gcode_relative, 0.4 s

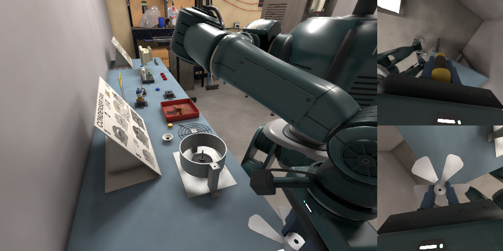R 430 63 196, 1 -1 -100, -71 -70 0, 27. L 411 270 312, 0 0 -100, 96 -28 0, 29. Base. Camera 636 17 508, -62 -56 -56, -67 74 0

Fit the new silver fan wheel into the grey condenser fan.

T1 G91 G1 X0.0 Y0.0 Z0.0 A0.0 B0.0 C0.0 S0.1
T2 G91 G1 X0.0 Y0.0 Z0.0 A0.0 B0.0 C0.0 S0.0
M100 (base) -5.5 -5.5 -1.4
